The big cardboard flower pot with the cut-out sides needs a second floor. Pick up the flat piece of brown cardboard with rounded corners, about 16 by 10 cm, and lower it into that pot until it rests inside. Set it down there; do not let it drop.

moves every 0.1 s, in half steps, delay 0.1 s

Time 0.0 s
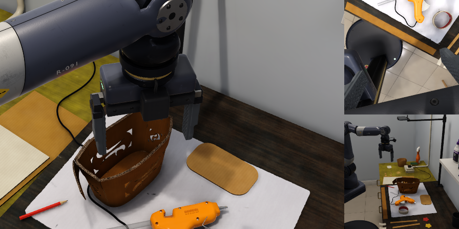C545 R500643379501600500596499527110e430583329

hold
R503510511500508500500
R510524527500524500500
R521542548500540500500
R527556565500554500500
R530566576500564500500
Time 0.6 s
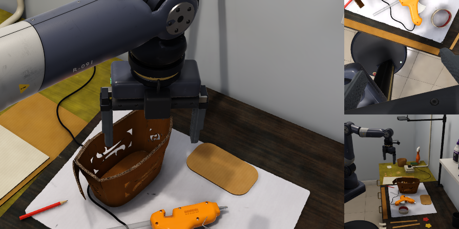C545 R502648384501600500599499510110e435583333

R533570579500566500500
R533570579500566500500
R531568577500566500500
R531568577500568500500
R531570577501568499500
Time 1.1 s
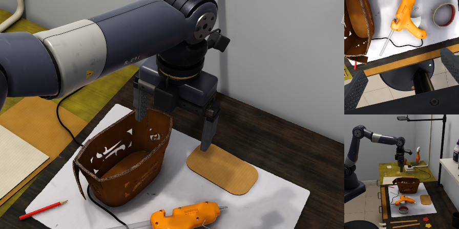C545 R512669408500600499584499445110e450590350

R533570576501566499500
R533568576503566500500
R531568577503566500500
R531568577500566500500
R531568577500568500500
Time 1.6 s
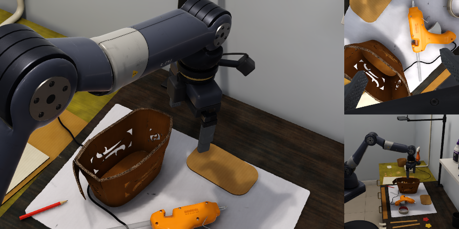C545 R520688429499600500534500406110e464604368

R531568577501568499500
R531570577501566499500
R531574574501566499500
R530578567500562500500
R527580562500558500500
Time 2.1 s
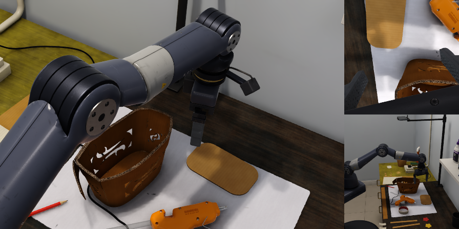C545 R528707449499600500477500403110e475630386

R521572548501548499500
R510556530500534497500
R504532513501518499500
R500512503501506499500
hold
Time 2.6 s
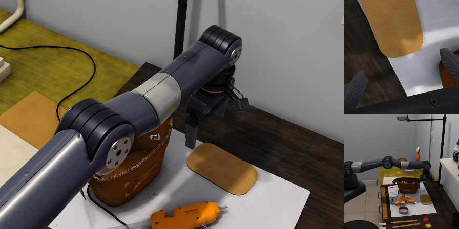C545 R533724460500600500442500419110e480658395

hold
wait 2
R499496499
R499494499
hold
hold
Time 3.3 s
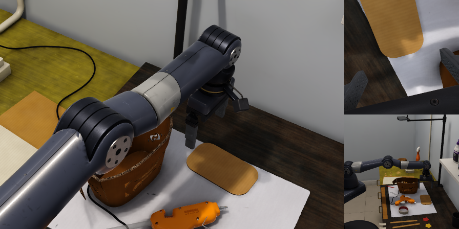C545 R533724460500600500442500419110e479658395

R500502497500500500497
R506524494497500497500
R510550490497500494500
R510570490496500493500
R508572491496500493500
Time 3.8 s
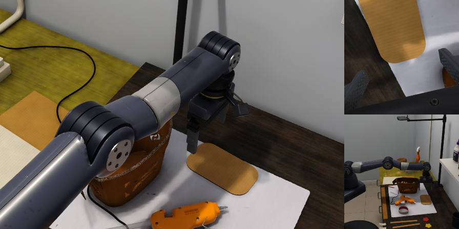C545 R534730459502600499442500419107e480660395

R503564494
R500544497499500499500
R499526499
R499520499
hold
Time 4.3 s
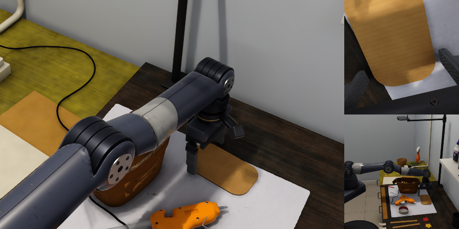C545 R535745458505600496442499419107e480670396

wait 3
R499500499
hold
hold
R499500499501500499497
hold
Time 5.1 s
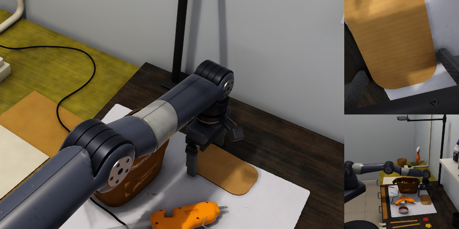C545 R535746458505600496442500419107e480671396

R499500499500500500497
hold
R500500500501500499497
hold
R500500500501500499497
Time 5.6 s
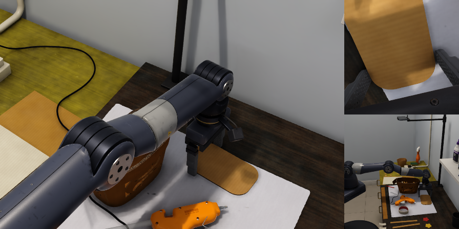C545 R535746458505600496442500419099e480669396

hold
R500500503501500499497
hold
hold
hold
R500484500
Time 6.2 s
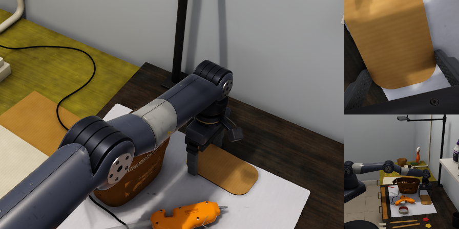C545 R535746458505600496442500419095e480669396

R500454500
R497418500500494500500
R490392496500482500500
R481380490500470500500
R474374486501458501500
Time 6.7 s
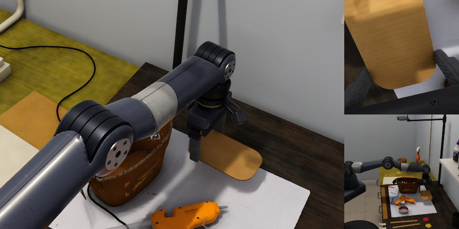C545 R534731458505600496447500415095e479657395

R461388482503446506500
R447402477503440511500
R434424473502438518500
R429444470499438524500
R424460466496440527500
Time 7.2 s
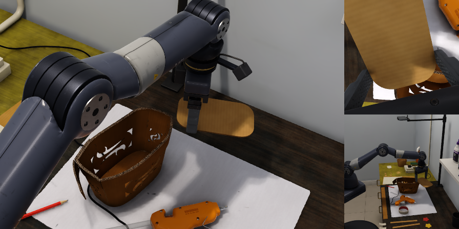C545 R522703453498600500495500400095e472628387

R421472463494440530500
R423478462489442528500
R424480460485442527500
R424484460482444527500
R427488460481446526500
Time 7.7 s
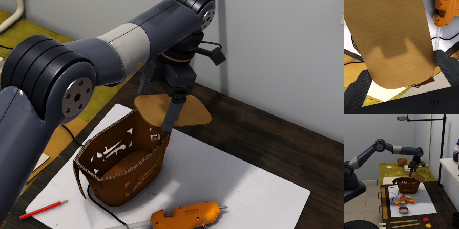C545 R502694443476596485550498413095e467621385

R436496463481452520500
R448506470483466514500
R467508479487480510500
hold
R497500497
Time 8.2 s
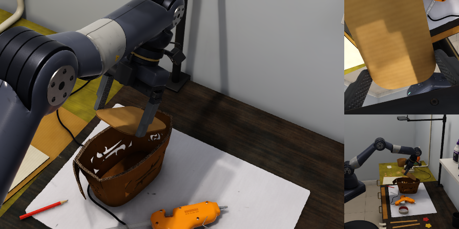C545 R487694435471588461578498438095e461620388

hold
hold
R501520501
R503542506
R501552504499502499500
R501550501
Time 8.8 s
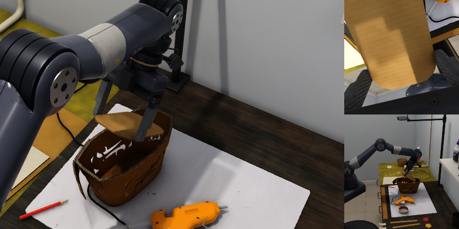C545 R486699435471586459579498439095e462623390

R499542499
R499532499
R499522499
R500518497
R500516497
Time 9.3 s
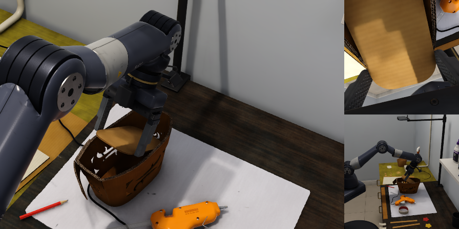C545 R486710436471586459579497438095e463627392

R500514500
R500508500
R500502500500500500509
hold
hold
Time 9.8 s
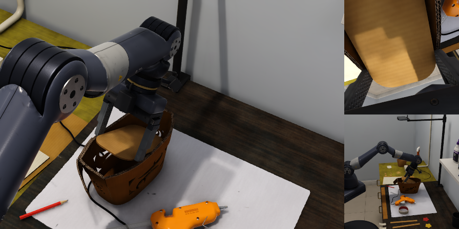C545 R487713436471586459579498438099e464629393

hold
R499496496
R498488493
R498480490
R500484492
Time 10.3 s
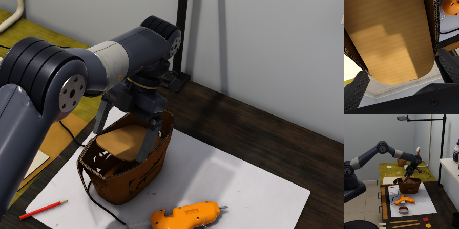C545 R486712435471586459579497438105e463628392

hold
hold
hold
R499500499500500500460
R499500499500500500460
R499498499500500500460
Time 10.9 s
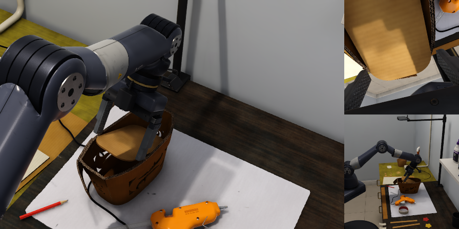C545 R487710434471586459579497438096e463626392

R499498499501500499467
hold
R499498499500500500500
hold
hold
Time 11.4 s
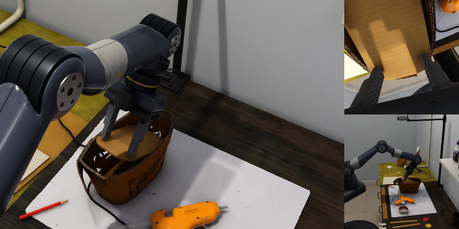C545 R486710434471587459579497438058e463626391

R500504497506500497500
R499514499515500490500
R497520500525502483500
R496526499532502478500
R496528499535502475500
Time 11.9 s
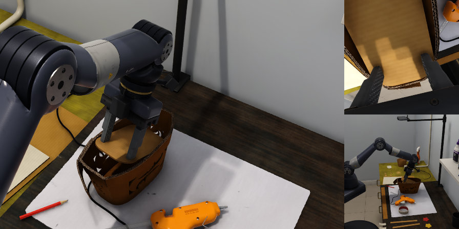C545 R486714435479594472578499438058e461620388

R496528499535500475500
R496526499531500477500
R497520500524500481500
R497518500515500487500
R499518501
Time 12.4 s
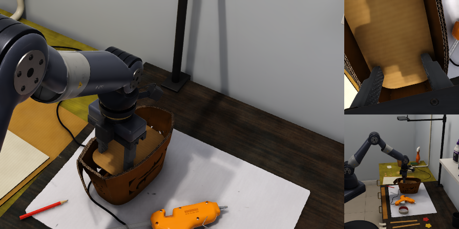C545 R485721434499600498578500437058e454608379

R499514501
hold
R500504500501500501500
hold
hold
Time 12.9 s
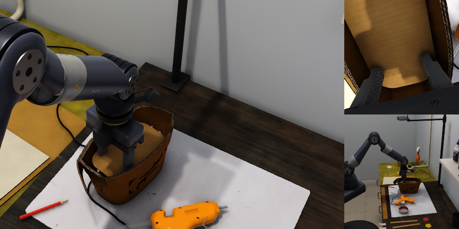C545 R485723434500600500578500437058e454608380

R500474500
R500444500
R501420499
R500410497500500500540
R499406499500500500540
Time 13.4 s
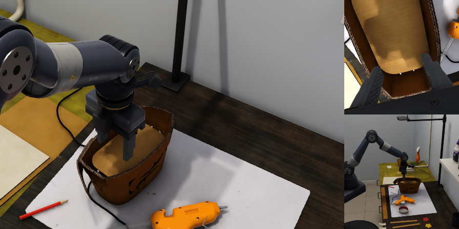C545 R485713435500600500578500437058e452603375

R499410499500500500540
R499428499500500500539
R499448499
R500474500
hold
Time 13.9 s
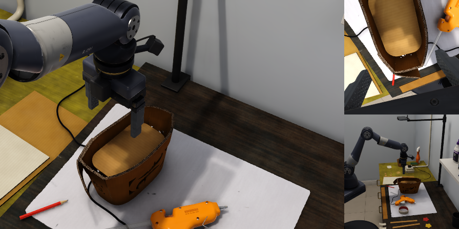C545 R485691435500600500578500437102e447597367

hold
hold
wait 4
R501500499
hold
hold
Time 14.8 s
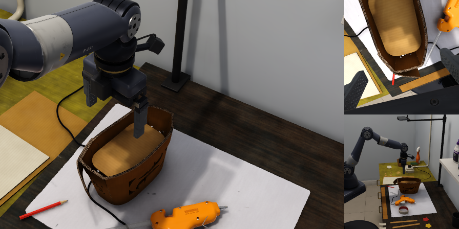C545 R485691434500600500578500437110e447597367

hold
hold
hold
hold
hold
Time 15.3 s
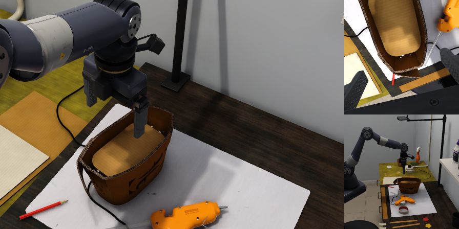C545 R485691435500600500578500437110e447597367

hold
hold
hold
hold
hold
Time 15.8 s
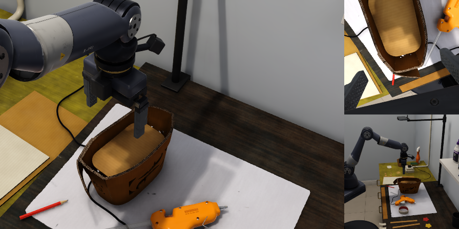C545 R485691435500600500578500437110e447597367

done
